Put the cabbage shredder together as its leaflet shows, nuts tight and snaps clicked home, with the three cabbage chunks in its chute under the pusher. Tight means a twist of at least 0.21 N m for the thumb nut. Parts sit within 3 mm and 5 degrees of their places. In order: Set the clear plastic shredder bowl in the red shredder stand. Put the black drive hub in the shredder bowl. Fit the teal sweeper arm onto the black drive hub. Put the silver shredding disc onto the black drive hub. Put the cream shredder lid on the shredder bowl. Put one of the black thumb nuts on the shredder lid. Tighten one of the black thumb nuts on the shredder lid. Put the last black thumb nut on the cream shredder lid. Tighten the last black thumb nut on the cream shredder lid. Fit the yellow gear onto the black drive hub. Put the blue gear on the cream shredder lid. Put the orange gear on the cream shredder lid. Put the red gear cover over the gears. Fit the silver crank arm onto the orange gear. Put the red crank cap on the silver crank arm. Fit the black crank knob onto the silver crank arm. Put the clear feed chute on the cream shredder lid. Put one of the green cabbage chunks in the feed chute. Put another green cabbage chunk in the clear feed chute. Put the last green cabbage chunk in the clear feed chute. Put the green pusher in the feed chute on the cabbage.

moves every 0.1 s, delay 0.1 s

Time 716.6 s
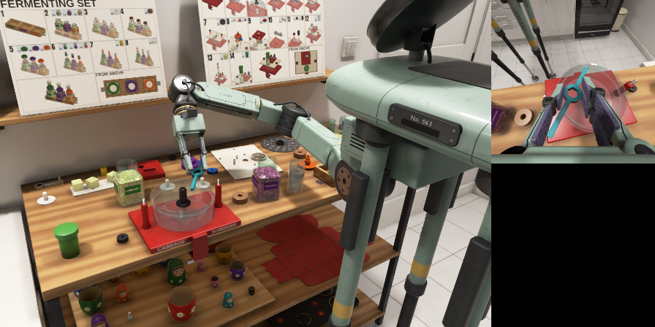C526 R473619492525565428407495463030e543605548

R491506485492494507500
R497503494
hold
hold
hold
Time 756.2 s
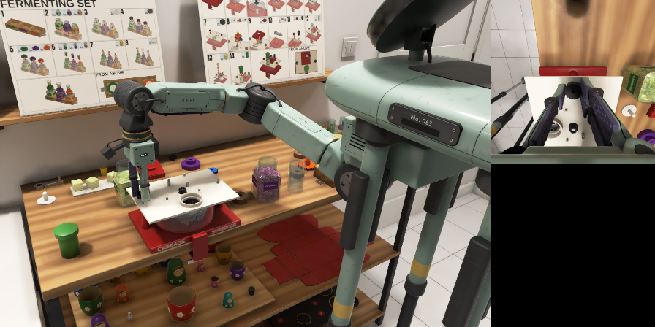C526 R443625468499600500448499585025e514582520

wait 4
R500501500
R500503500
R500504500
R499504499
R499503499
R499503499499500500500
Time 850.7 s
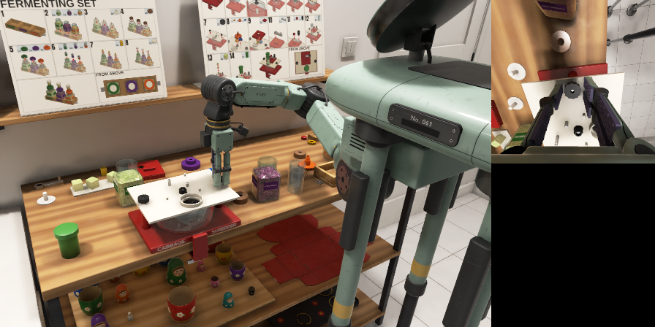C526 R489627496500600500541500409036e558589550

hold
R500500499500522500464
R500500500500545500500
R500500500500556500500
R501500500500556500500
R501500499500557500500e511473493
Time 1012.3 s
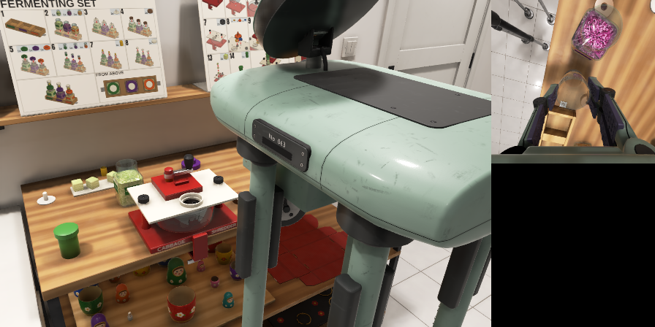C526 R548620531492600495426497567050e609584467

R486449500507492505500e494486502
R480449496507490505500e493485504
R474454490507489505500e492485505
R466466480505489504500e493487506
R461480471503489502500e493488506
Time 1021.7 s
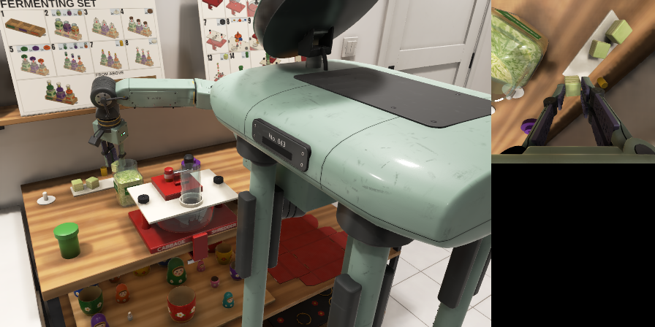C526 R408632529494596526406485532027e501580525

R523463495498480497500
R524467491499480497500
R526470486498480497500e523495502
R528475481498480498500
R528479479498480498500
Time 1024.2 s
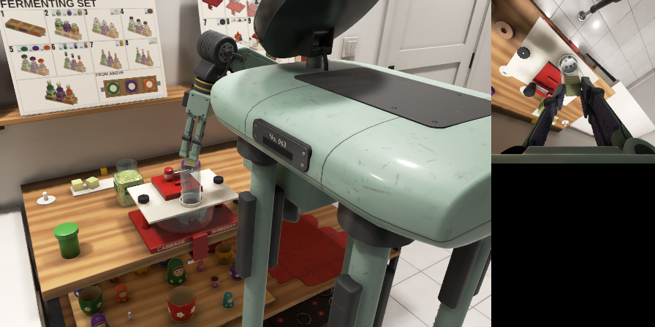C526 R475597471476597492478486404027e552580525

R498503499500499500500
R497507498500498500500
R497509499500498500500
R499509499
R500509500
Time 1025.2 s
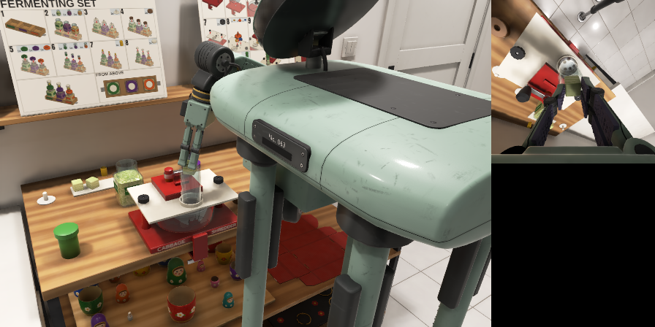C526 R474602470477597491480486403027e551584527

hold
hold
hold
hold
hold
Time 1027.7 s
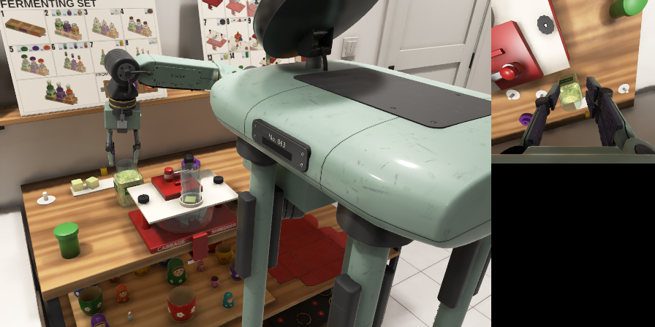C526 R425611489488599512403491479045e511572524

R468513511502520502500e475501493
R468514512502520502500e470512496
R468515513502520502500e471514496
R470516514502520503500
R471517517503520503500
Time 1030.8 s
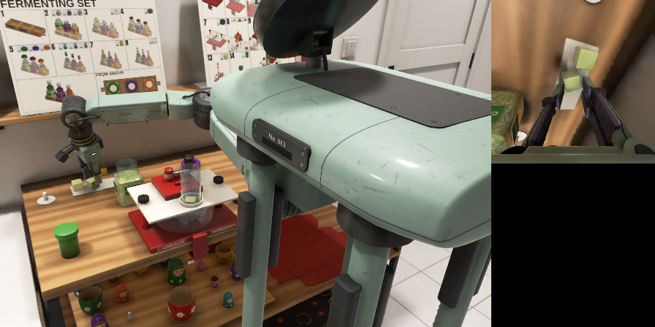C526 R390645523497595531428476566030e481586518

hold
hold
hold
hold
R501487498500499500500
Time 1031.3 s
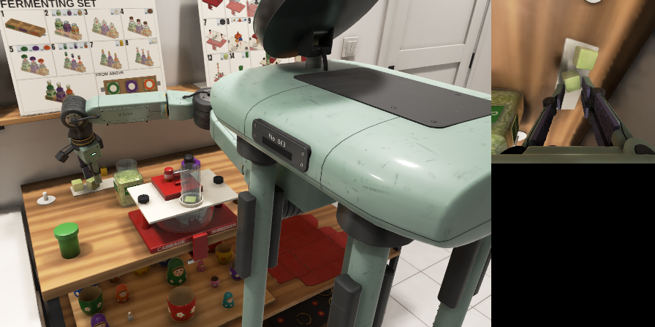C526 R390645523497595531428476566028e481586518

R503473495500498500500
R510462490499493499500
R517459486498488497500
R519461483497483497500
R517465481496481496500
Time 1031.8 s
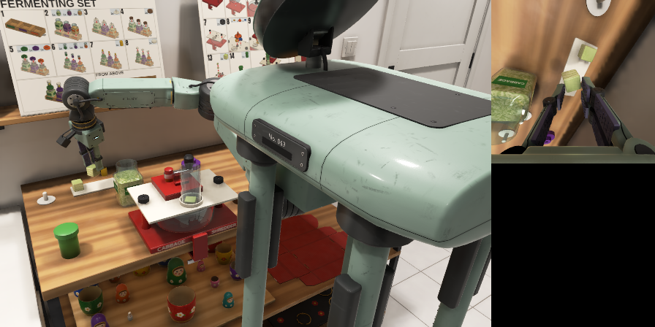C526 R396627518494596529418479554028e487577518

R517469479496481496500
R517471479497481497500
R519475480497480498500
R522477481496480497500
R524481483496480497500
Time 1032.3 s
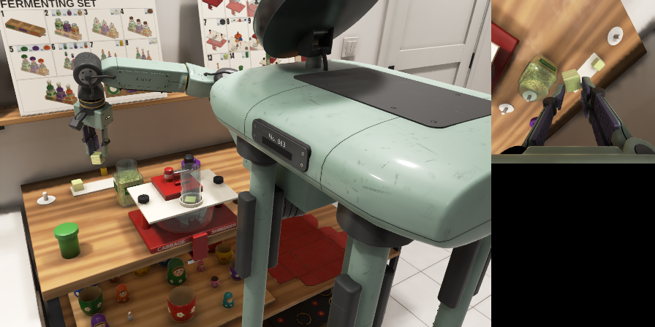C526 R404614508490597521405484527028e494572519

R526484483497480498500
R528487483497481498500
R530488483497480499500
R530489484497480499500e520508510
R530490485498480499500
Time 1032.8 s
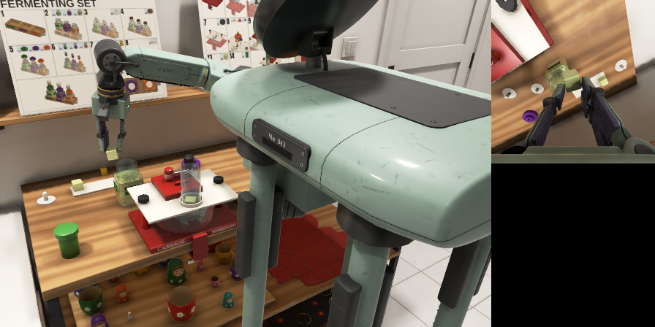C526 R418606499486598512401487492028e505572523

R530490485498480499500
R530490485498481499500
R531490485497480500500
R530491486498480500500
R529491486498480501500
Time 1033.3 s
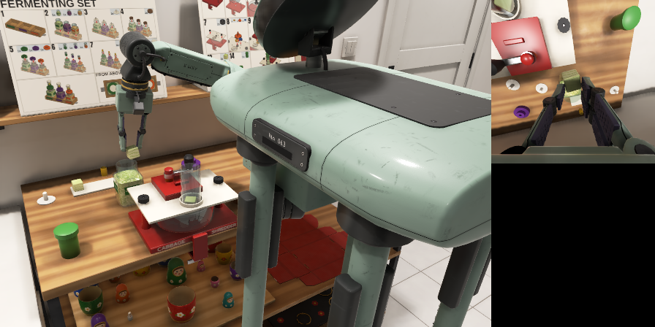C526 R434601490482598503411485456028e518577527

R530490486498480501500e521505504
R530491486498481501500e525499501
R529491486498481502500e523501501
R529492486499480502500e527501501
R530492487499480503500e524504501
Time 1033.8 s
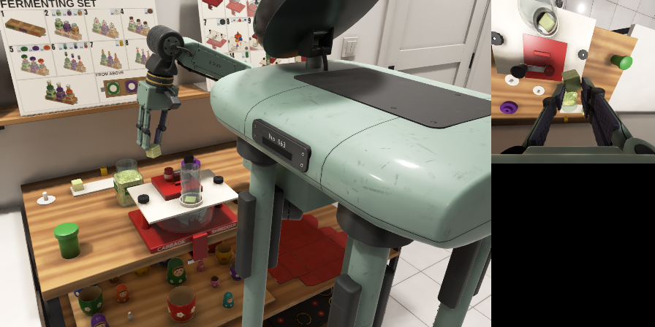C526 R448596483479598495430482431028e527579528

R529493487499480503500e522506501
R529495487499480503500e525505500
R529499487499480503500e523509501
R530502486499481504500e524512501
R530506487500481505500e526515500
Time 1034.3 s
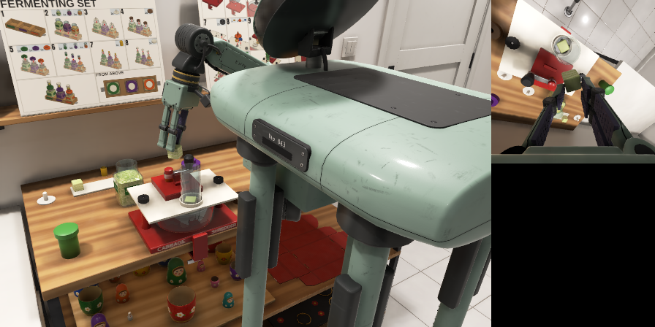C526 R465594475476596486463477410028e542583528

R527508488500483504500e520517501
R517506492500489502500
R505502498499495500500
R500500500
hold
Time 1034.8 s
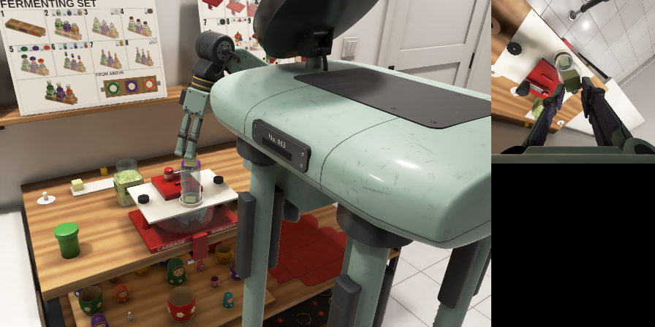C526 R472596472475595482480476405028e548588529

hold
R499503499500501500500
R499507498500502500500
R500510499
R500510500
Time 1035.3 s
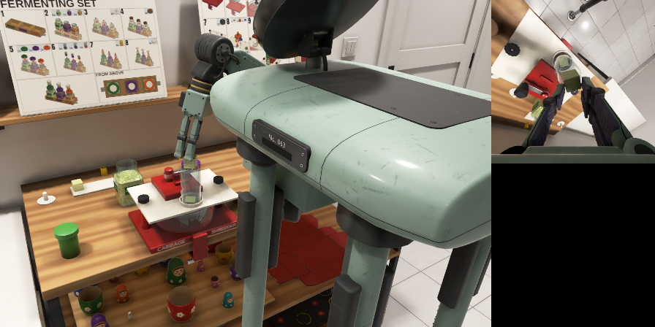C526 R472598471474595482478476405028e548588529

R500510500
R500508500
R500505500
hold
hold
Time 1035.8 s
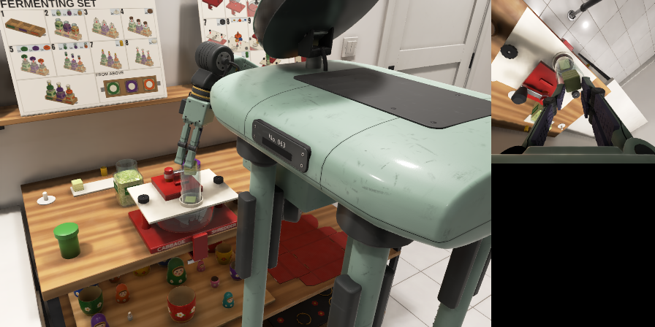C526 R472602471474595482478476405028e548591529

hold
R500500500500500500512
hold
hold
hold
hold
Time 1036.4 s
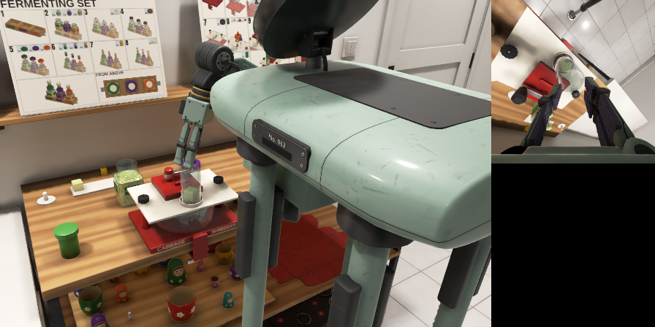C526 R472602471474595482478476405041e548591529

hold
R502489501
R502479503500501500500
R494480506500503500500e498484496
R482490509501505499500e493483497
R467501512501507499500e484485499
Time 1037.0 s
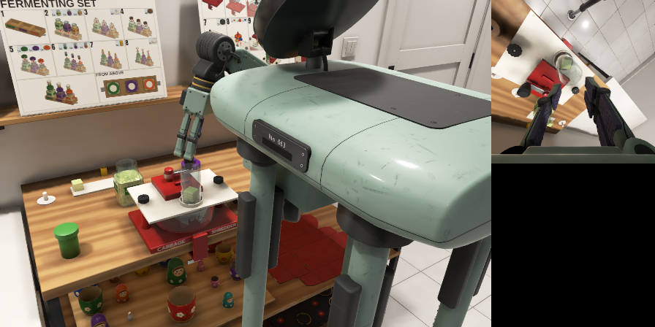C526 R471596472474595482476476406041e548587528

R457509514501509498500e477487500
R452514515501510498500e474488500
R449515516502510499500e471487499
R449516515502510500500
R450518515502511500500
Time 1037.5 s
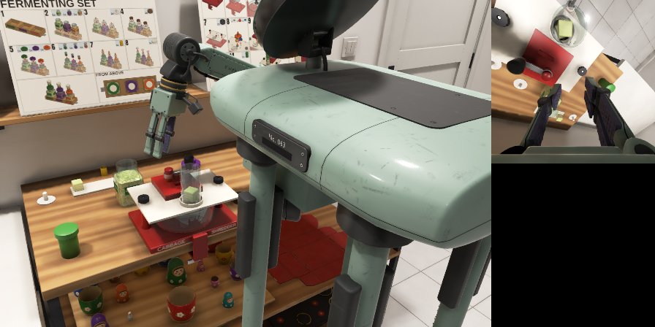C526 R450600480476596488462479410041e536580528

R450518515502511500500
R449518516502511500500
R451518515502510500500
R452519516501510501500
R452520517502510501500e463509497
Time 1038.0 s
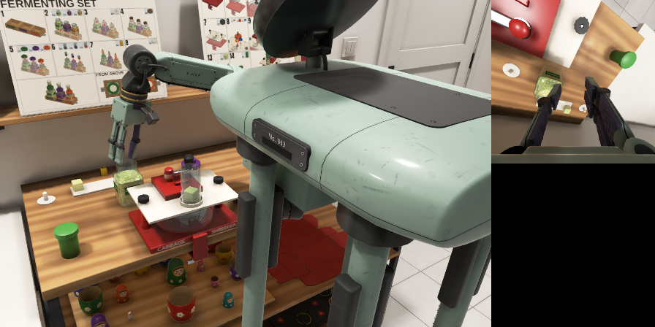C526 R425609489476597495445482418041e518576527

R452522519502511501500e460517497
R455524521502510500500
R457525523502510500500
R460527526502510501500
R462529528502510501500
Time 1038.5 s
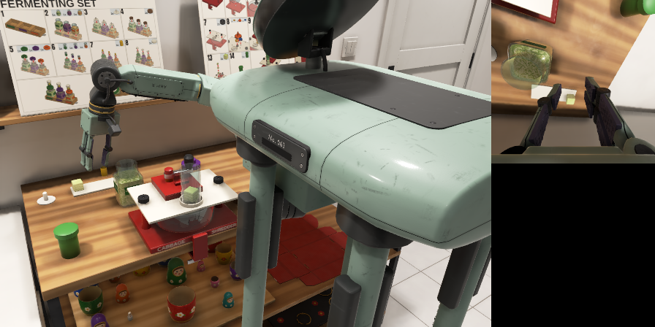C526 R399622501477597502430485430041e497583525

R464530530502510501500
R466529529502510501500
R469527527502509502500
R474523522502507502500
R485514513501504501500
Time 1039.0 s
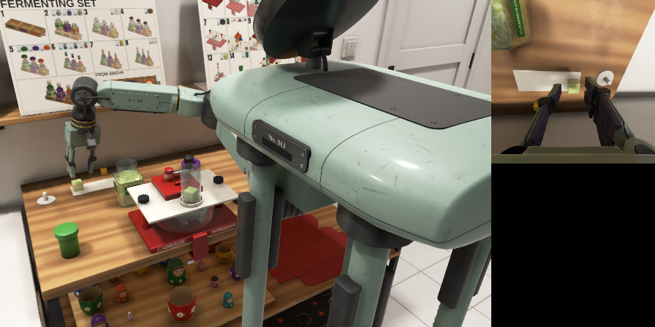C526 R384635514478597508420486441041e486588522

hold
hold
hold
R499508501500499500504
R497515502
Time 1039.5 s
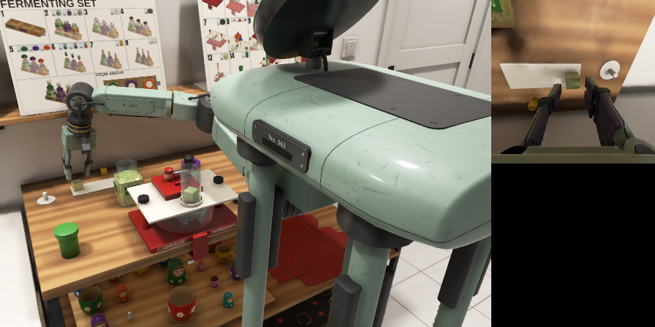C526 R380638518477597510418486444041e484590521

R497518502500498500500
R497514501500498501500
R499508500
hold
hold
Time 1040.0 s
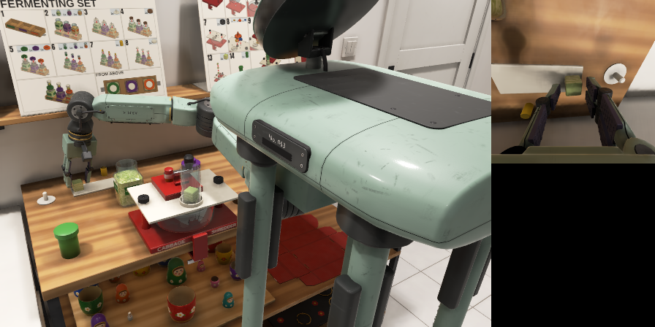C526 R379645518476597509420486442045e483594522

hold
R500500500500500500460
R500500500500500500460
R500500500500500500460
R500500500500500500460
hold
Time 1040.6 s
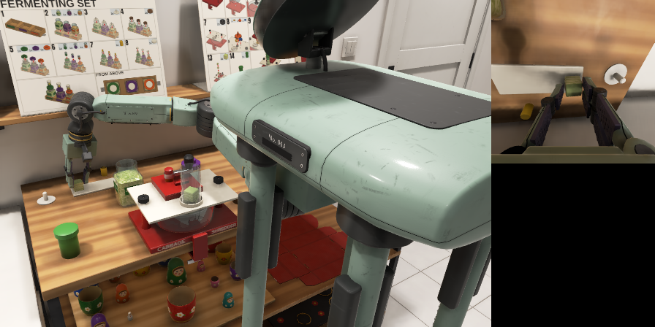C526 R379645518476597509420486442029e483594522

hold
hold
hold
hold
hold
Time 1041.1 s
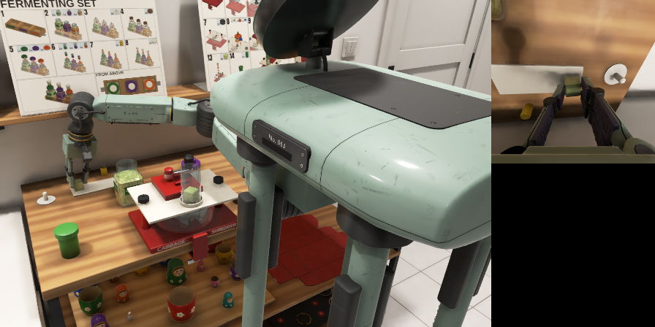C526 R379645518476597509420486442027e483594522

R506489492500499500500
R514478483500498500500
R524468476500496500500
R532465473500494499500
R536466474500493499500
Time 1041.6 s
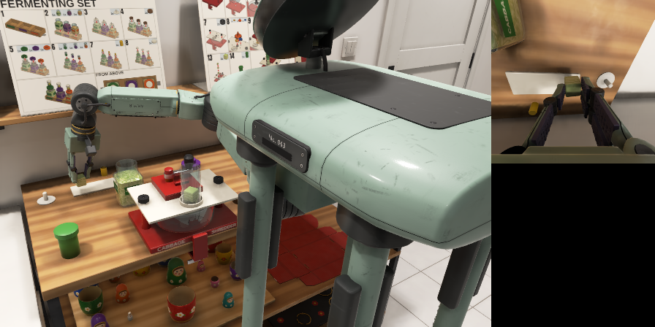C526 R388634510475597508423486438027e490587523

R539468474499492498500
R540469475499492498500
R542469475499491498500
R543471476499491499500
R545473478499491499500
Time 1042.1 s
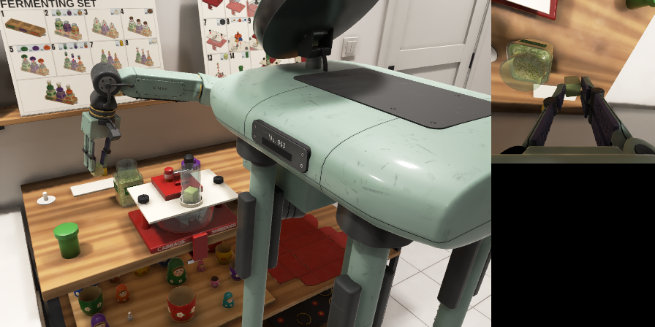C526 R408618496475597505433486427027e505579526

R546474479500490499500
R547475479500490499500
R548476480499490499500
R549476480499489499500
R549477482499489499500
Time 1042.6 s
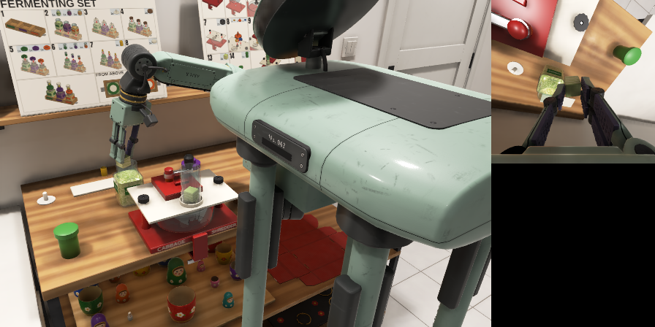C526 R430606486475597501445486418027e519576527

R550478482499489499500
R551479482499488499500
R552482483499488499500
R553487484500487499500
R552494485500487499500e536504498
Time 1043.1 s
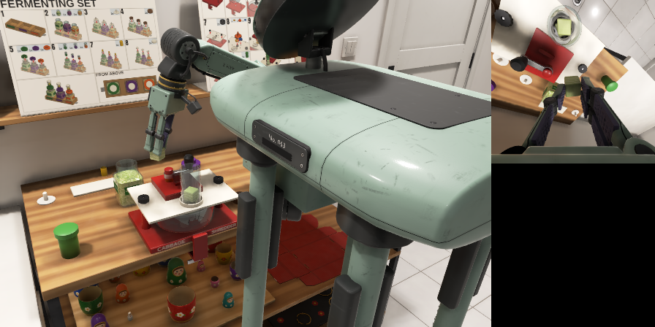C526 R458595475475597495465486407027e536579528

R548502486499488499500e537506497
R539507488499491499500
R523506493499494499500
hold
R501500500
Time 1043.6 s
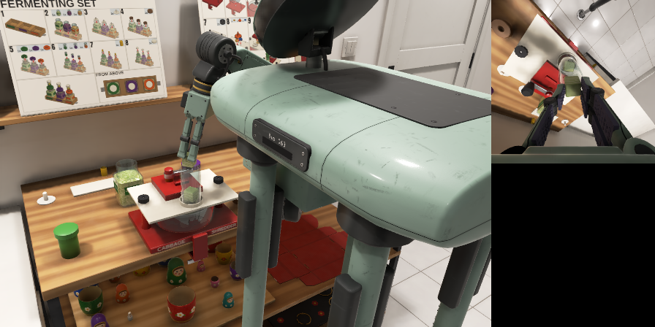C526 R474597470476597492478486404027e547583527

R500500500500500500500
hold
R500503499
R500507499500499500500
R500509499
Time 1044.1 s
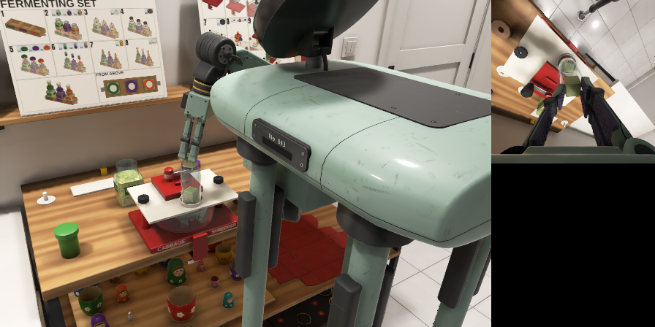C526 R474598470476597492478486404027e547583527

R500509500
R500508500
R500507500
R500505500
hold
